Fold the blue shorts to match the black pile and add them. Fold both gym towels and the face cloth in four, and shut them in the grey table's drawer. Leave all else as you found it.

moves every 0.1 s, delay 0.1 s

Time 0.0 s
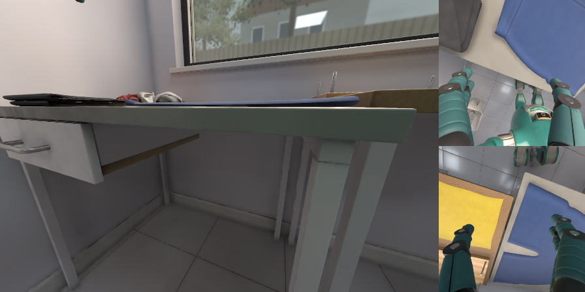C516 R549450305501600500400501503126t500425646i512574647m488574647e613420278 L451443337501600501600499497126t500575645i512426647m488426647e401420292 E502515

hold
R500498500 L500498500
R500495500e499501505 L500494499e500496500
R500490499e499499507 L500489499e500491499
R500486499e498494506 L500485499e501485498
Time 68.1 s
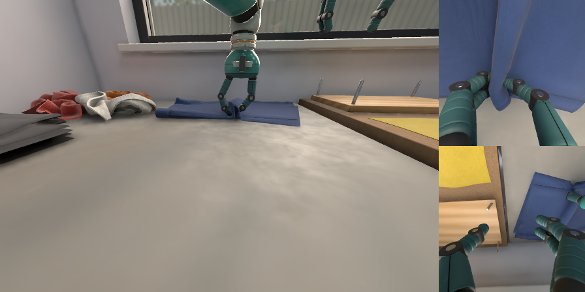C526 R576479354501600509401500511079t500451646i512548647m488548647e618444292 L519527359500600500599500489002t500493641i512475645m488475645e481467294 E491526

hold
hold
hold
hold
Lt500481485
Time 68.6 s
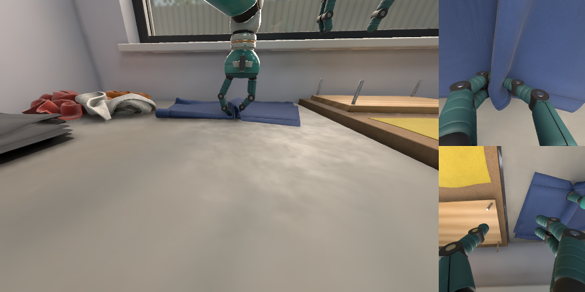C526 R576479354501600509401500511079t500451646i512548647m488548647e618444292 L519527359500600500599500489001t500492641i512474645m488474645e481467294 E491526

hold
L500504500
hold
hold
hold
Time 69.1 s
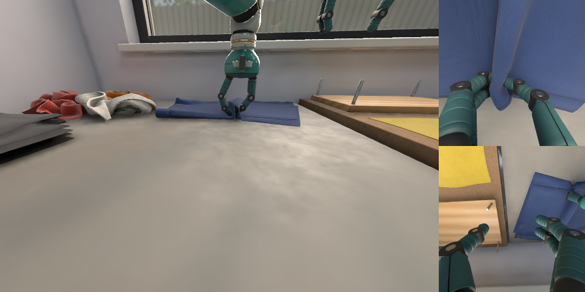C526 R576479354501600509401500511079t500451646i512548647m488548647e618444292 L519527359500600500599500489001t500493641i512475645m488475645e481467294 E491526

hold
hold
Li500521493
hold
hold
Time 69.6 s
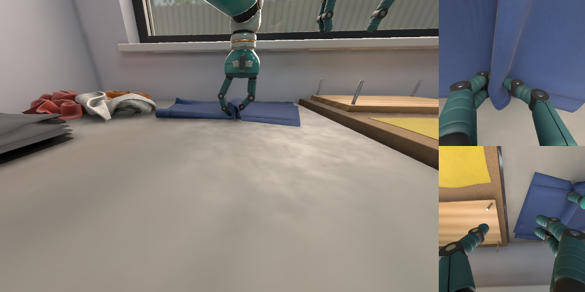C526 R576479354501600509401499511079t500451646i512548647m488548647e618444292 L519527359500600500599500489001t500492641i512474645m488474645e481467294 E491526

hold
hold
hold
hold
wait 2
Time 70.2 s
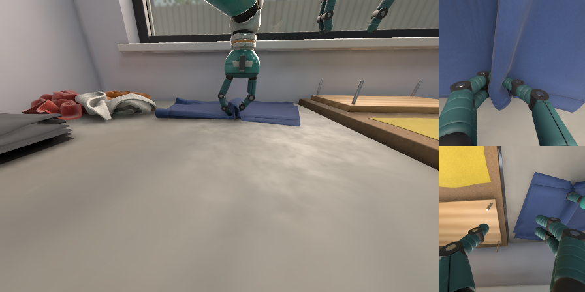C526 R576479354501600509401499511079t500451646i512548647m488548647e618444292 L519527359500600500599500489000t500492641i512474645m488474645e481467294 E491526

hold
hold
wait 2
Lm500522493
hold
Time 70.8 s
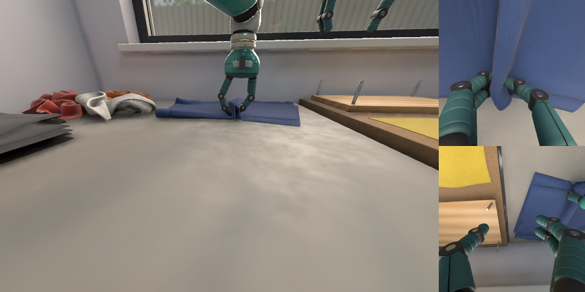C526 R576479354501600509401500511079t500451646i512548647m488548647e618444292 L519527359500600500599500489001t500493642i512475645m488475645e481467294 E491526

hold
hold
L500501497
L500499493
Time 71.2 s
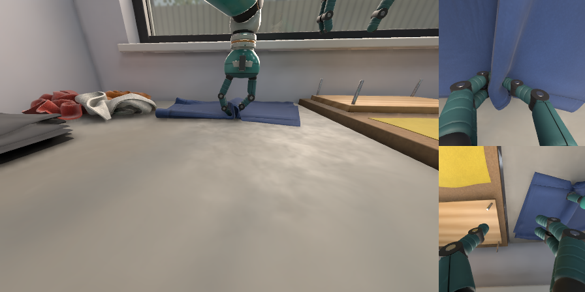C526 R576479354501600509401499511079t500451646i512548647m488548647e618444292 L519527359500600500599500489000t500492641i512474645m488474646e481467294 E491526

L498498487
L497496482
L496497477501500500500m500522492
L496498474502500500500
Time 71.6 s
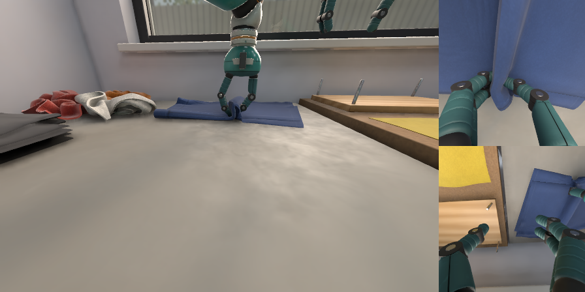C526 R576479354500600509401499511079t500451646i512548647m488548647e618444291 L518525354500600500599500489001t500494642i512476645m488476646e466462300 E491526

L496499472503500499500
L496499472503500499500
L495499471504500499500
L495500472504501500500
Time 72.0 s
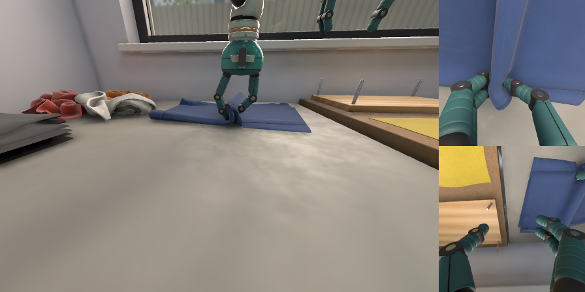C526 R576479354500600509401499511079t500451646i512548647m488548647e618444292 L516525342501600505599500489000t500492641i512475646m488475646e452457302 E491526

L495500475504501500500
L496500478504500499500
L496500484503500499500
L498500489502500500500
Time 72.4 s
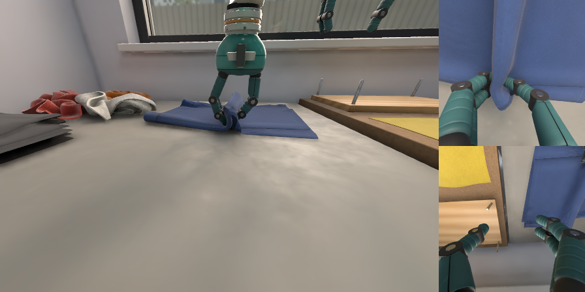C526 R576479354500600509401499511079t500451646i512548647m488548647e618444292 L514525332502599512599500489001t500493642i512476645m488476645e443453301 E491526

L499500494
hold
hold
hold
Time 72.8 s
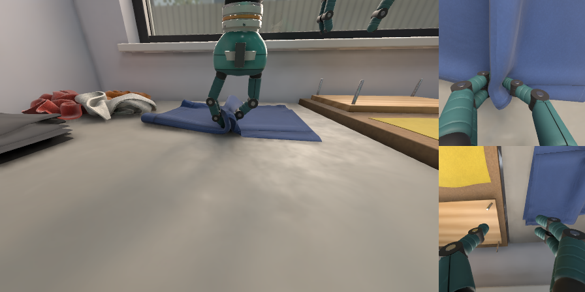C526 R576479354500600509401499511079t500451646i512548647m488548647e618444292 L513525329502599514599500489000t500492641i512475646m488475646e441452301 E491526

hold
hold
hold
hold
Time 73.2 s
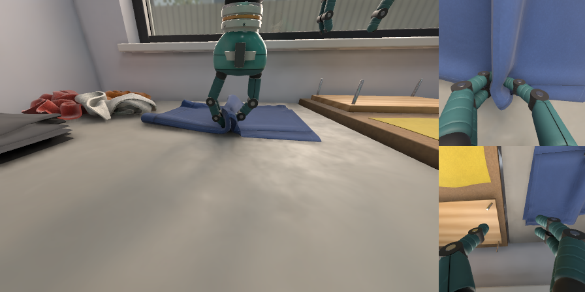C526 R576479354501600509401500511079t500451646i512548647m488548647e618444292 L513525329502599513599500489000t500493642i512476645m488476645e441452301 E491526

hold
hold
hold
hold
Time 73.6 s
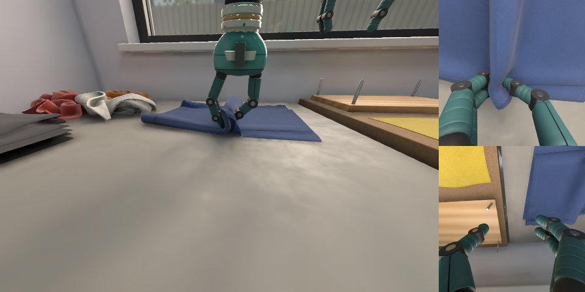C526 R576479354501600509401500511079t500451646i512548647m488548647e618444292 L513525329502599513599500489000t500492641i512475646m488475646e441452301 E491526

R495502502t500506500i500493500m500495500 L500500500501500500500
R490504505i500490500
R484506509499500500500i500495500m500495500 L500500500502500500500
R479508511t500504500i500495500m500495500
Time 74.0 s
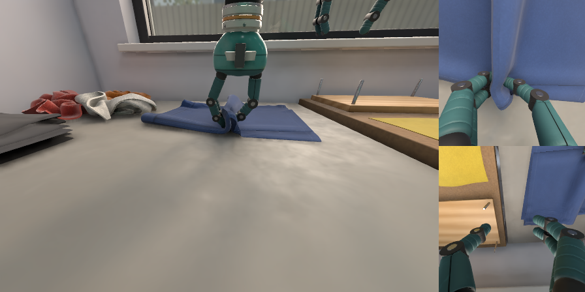C526 R573480356501600509401500511070t500456646i512541647m488544647e616444293 L513525329502599514599500489000t500493642i512476645m488476645e441452301 E491526

R473511513499500500500t500504500m500495500 L500499500502500499500
R470513515499500500500t500503500i500497500m500498500 L500499500503500499500
R468515515498500500500t500514498i500489499m500490499 L500500500503500500500
R468515514t500505500i500496500m500496500e475504518 L500500500503500500500
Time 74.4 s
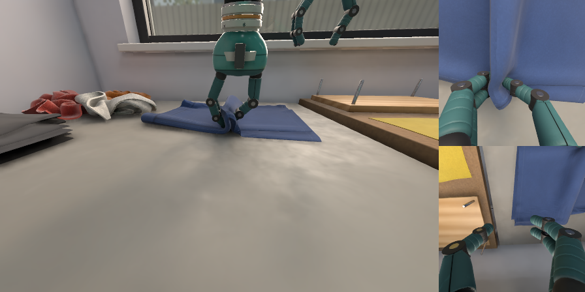C526 R561485362501600507401500511062t500460646i512538647m488540647e608446301 L514525329502598518599500488000t500492641i512475646m488475646e441452301 E491526

R468516513499500500500t500499500i500501500m500499500e474503517 L500499500504500500500
R467516511499500500500e474505516 L500499500504500499500
R467517510499500500500e474507515 L500500499503500499500
R468517509499500500500e474506513 L499501499503499500500
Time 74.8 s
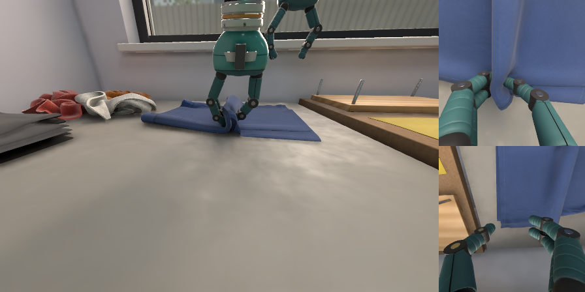C526 R547491367501600504401500511058t500462645i512537647m488537647e597448309 L514524329503597523599500488000t500493642i512476645m488476645e440451301 E491526

R468518508499500500500 L500501499503500500500e500496500
R467516507499500500500 L500499500504500500500
R466515506499500501500 L500499500504500499500
R466517506 L500501499504500499500
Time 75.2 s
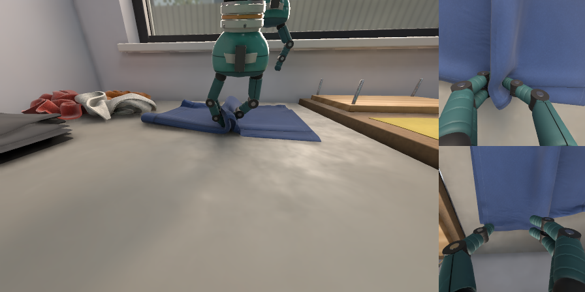C526 R533499370501600502401501511060t500461645i512538647m488538647e585450314 L514524329503596528599500489000t500492641i512475646m488475646e440449300 E491526

R467517506499500500500 L500500500504500500500
R469520505499500500500 L500500500504500500500
R478523503499500500500 L500500500
R488523502
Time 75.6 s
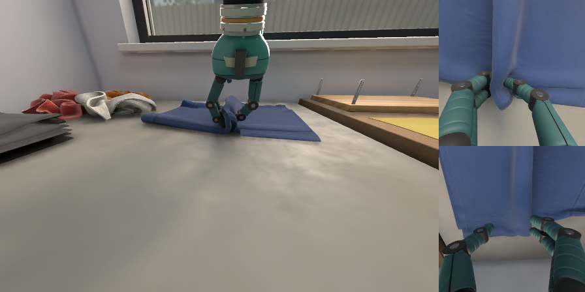C526 R519507372500600500401500511060t500461645i512538647m488538647e572455318 L514525329504594533599500488000t500493642i512476645m488476645e440449300 E491526

R495519501 L500499500501500500500
R498514501
R500508500
hold
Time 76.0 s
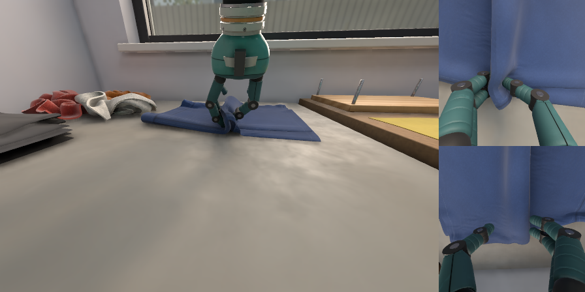C526 R517515373500600500401500511060t500461645i512538647m488538647e569459319 L513524329504594534599500488000t500492641i512475646m488475646e439448300 E491526

hold
hold
hold
hold
hold
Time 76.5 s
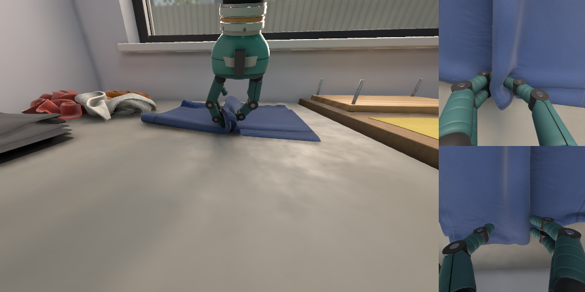C526 R517515373500600500401500511060t500461645i512538647m488538647e569460319 L513524329504594534599500488000t500493642i512476645m488476645e439448300 E491526

hold
hold
hold
hold
